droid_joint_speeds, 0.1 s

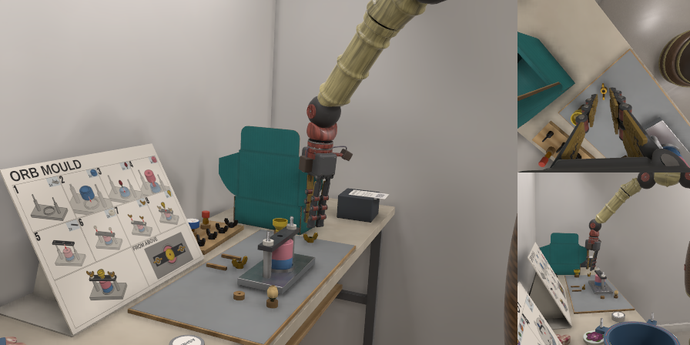R joints 5 60 21 57 -1 36 -85, 792 -62 898, 10 -2 -100, -98 16 -10, 25. Torso joints 417. Camera -197 811 1259, 80 -57 -19, -57 -82 4

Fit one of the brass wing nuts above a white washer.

[0.02, 0.08, 0.01, -0.05, 0.00, -0.04, -0.02, 0.81, 0.000]
